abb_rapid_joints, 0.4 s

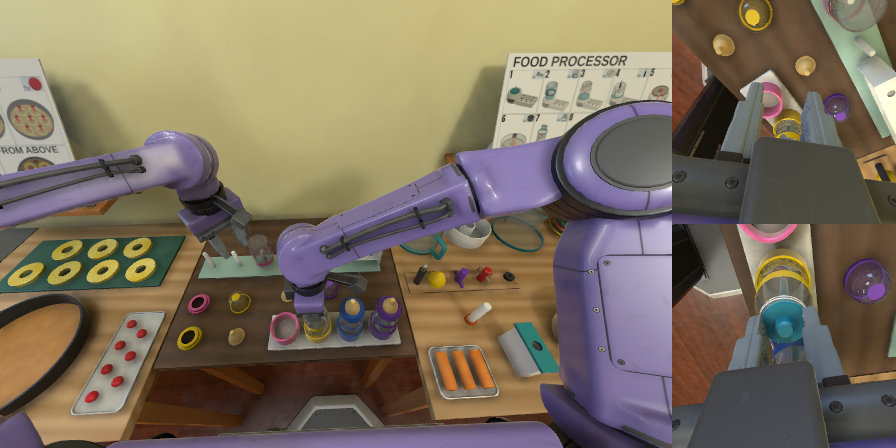R joints 131 7 64 116 -37 -69 17, 328 38 155, 0 0 -100, 100 1 0, 32. L joints 139 53 55 116 -31 -102 131, 432 211 252, 1 0 -100, 71 -70 1, 34. Torso joints 785. Base. Camera 129 -3 640, 68 -2 -74, -4 -100 0
T_ROB_R: MoveAbsJ [131.2,7.3,63.7,115.7,-37.4,-69.2,17.4], vmax, fine, tool0;
T_ROB_R: g_MoveTo 32.0;
T_ROB_L: MoveAbsJ [139.3,53.2,55.3,116.4,-30.8,-101.9,130.5], vmax, fine, tool0;
T_ROB_L: g_MoveTo 34.4;
Set_torso [785.1];
Set_base [0.0,0.0,0.0];

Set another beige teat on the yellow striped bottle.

T_ROB_R: MoveAbsJ [128.8,15.2,69.9,117.0,-35.7,-80.3,-0.9], vmax, fine, tool0;
T_ROB_L: MoveAbsJ [137.3,52.5,55.6,117.0,-33.0,-99.8,130.8], vmax, fine, tool0;
